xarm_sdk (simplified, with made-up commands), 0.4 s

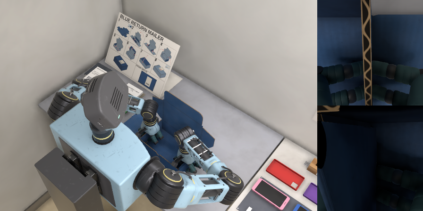R 388 -109 -3, 1 -18 -98, 4 98 -18, 9, tips 19 -12 108, 19 13 106, -19 14 107, -19 -12 106. L 395 129 -4, 0 0 -100, 4 100 0, 0, tips 18 6 105, 19 -7 105, -19 -5 104, -19 7 104. Base. Camera -309 -546 1410, 48 43 -77, 66 -75 0
right.set_servo_cartesian([388.3, -108.8, -3.1, -169.9, 0.8, 177.7])
right.set_gripper_position(72)
right.move_thumb(18.6, -12.4, 107.6)
right.move_index(18.6, 13.3, 106.4)
right.move_middle(-18.6, 14.0, 106.9)
right.move_ring(-18.6, -12.1, 105.7)
left.set_servo_cartesian([395.0, 129.2, -4.1, -179.8, 0.1, 178.0])
left.set_gripper_position(0)
left.move_thumb(18.2, 5.6, 105.1)
left.move_index(18.6, -6.7, 104.8)
left.move_middle(-18.6, -5.3, 104.3)
left.move_ring(-18.6, 6.8, 104.1)
base.move(0.0, 0.0, 0.0)

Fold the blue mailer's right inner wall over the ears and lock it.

right.set_servo_cartesian([387.5, -110.8, -17.0, -173.6, -0.8, 178.5])
right.set_gripper_position(0)
right.move_thumb(18.6, -5.2, 102.7)
right.move_index(18.6, 4.3, 101.1)
right.move_middle(-18.6, 4.9, 101.5)
right.move_ring(-18.6, -1.9, 98.8)
left.set_servo_cartesian([392.7, 131.1, -15.6, -180.0, -0.2, 177.9])
left.move_thumb(18.3, -3.4, 100.0)
left.move_index(18.6, 6.3, 94.9)
left.move_middle(-18.6, 8.4, 94.3)
left.move_ring(-18.6, -7.2, 95.1)
base.move(-0.2, 0.0, 0.0)
